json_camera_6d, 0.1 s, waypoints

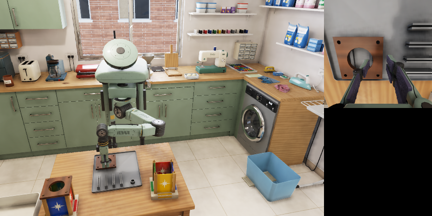R -372 359 1530, -2 90 43, 21 43 -88, 44. Base. Camera 1803, 2 -90 -43
{"arm": {"position": [-0.372, 0.359, 1.530], "rotation": [0.978, -0.074, 0.194, 0.206, 0.429, -0.879], "gripper": 0.044}, "base": [0.000, 0.000, 0.000]}

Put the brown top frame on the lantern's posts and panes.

{"arm": {"position": [-0.373, 0.365, 1.533], "rotation": [0.976, -0.078, 0.202, 0.216, 0.429, -0.877], "gripper": 0.044}, "base": [0.000, 0.000, 0.000]}
